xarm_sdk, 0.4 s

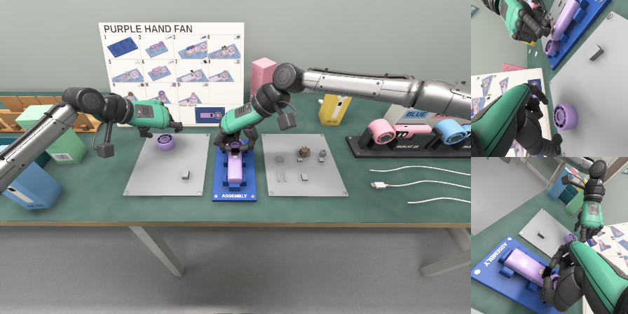R 528 2 54, 0 3 -100, 0 100 3, 9, tips 17 30 106, 18 63 108, 7 44 65, -10 42 58, -22 41 52. L 608 210 43, 45 8 -89, -25 97 -3, 41, tips 15 -9 117, 15 -85 118, 7 -43 74, -10 -40 66, -22 -39 59. Base. Head 0 39. Camera 157 0 450, 66 0 -75, 0 -100 0
right.set_servo_cartesian([528.4, 1.7, 53.5, 178.2, 0.3, -179.8])
right.set_gripper_position(77)
right.move_thumb(17.5, 30.0, 106.5)
right.move_index(17.8, 62.8, 108.0)
right.move_middle(6.6, 44.5, 64.6)
right.move_ring(-10.0, 41.6, 57.9)
right.move_little(-22.0, 40.8, 52.3)
left.set_servo_cartesian([607.9, 210.0, 43.4, -177.8, 27.2, -164.6])
left.set_gripper_position(361)
left.move_thumb(15.0, -8.6, 117.2)
left.move_index(14.8, -85.2, 117.9)
left.move_middle(6.5, -43.4, 74.1)
left.move_ring(-10.2, -40.5, 66.0)
left.move_little(-21.7, -39.4, 59.1)
base.move(0.0, 0.0, 0.0)
head.move(0.0, 39.0)

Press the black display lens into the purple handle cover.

right.set_servo_cartesian([530.0, 1.8, 51.4, 178.0, 2.3, -179.8])
right.set_gripper_position(0)
right.move_thumb(17.3, 32.5, 104.9)
right.move_index(17.9, 58.4, 106.6)
right.move_ring(-10.1, 41.0, 58.1)
right.move_little(-21.4, 41.0, 53.0)
left.set_servo_cartesian([608.0, 209.9, 43.9, -177.8, 27.3, -164.6])
left.set_gripper_position(366)
left.move_thumb(15.2, -7.9, 117.4)
left.move_index(15.1, -85.7, 117.9)
left.move_middle(6.5, -43.4, 74.2)
left.move_ring(-10.2, -40.5, 66.2)
left.move_little(-21.4, -39.4, 59.1)
base.move(0.0, -0.1, 0.0)
